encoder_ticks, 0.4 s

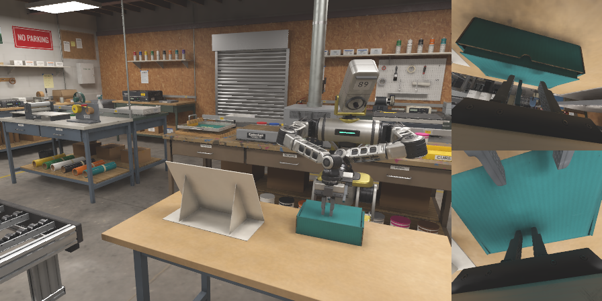R joints 90 9 -102 67 -90 76 58, 539 -24 96, 10 0 -99, -1 100 0, 20. L joints 91 13 -108 117 -139 89 112, 436 0 123, 70 1 -72, -1 100 0, 50. Torso joints 403. Base. Camera 1789 98 638, -88 -41 -23, -42 91 0
3076,2153,891,2809,1021,2917,2706,20,3082,2194,822,3380,463,3062,3327,50,403,0,0,2048

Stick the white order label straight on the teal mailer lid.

3115,2199,910,2833,1043,2951,2678,20,3037,2184,784,3353,405,3042,3345,50,403,0,0,2048
